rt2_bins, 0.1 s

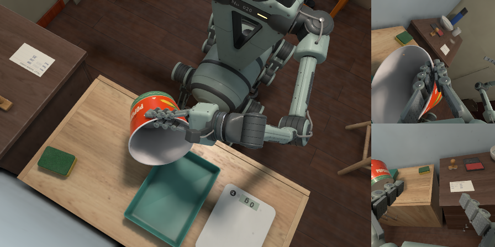R 410 -430 294, 88 14 -45, -4 -93 -37, 116. L 643 -41 258, 19 -89 -42, -46 -46 76, 5. Camera 877 129 959, -34 -13 -93, -50 87 6

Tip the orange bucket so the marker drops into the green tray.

0 128 128 128 128 128 128 0 134 133 125 119 140 132 255
